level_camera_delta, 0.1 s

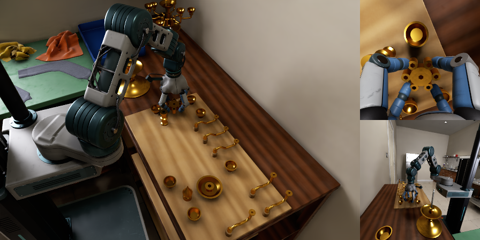R -29 798 858, 0 100 0, 72 0 69, 65, tips 0 -40 156, 43 0 157, 0 44 157, -38 0 157. Base. Camera 853, -1 72 69, 100 1 0

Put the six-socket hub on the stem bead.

R488458511500491500485t500528488i452503475m503452475r542503477 B500500500
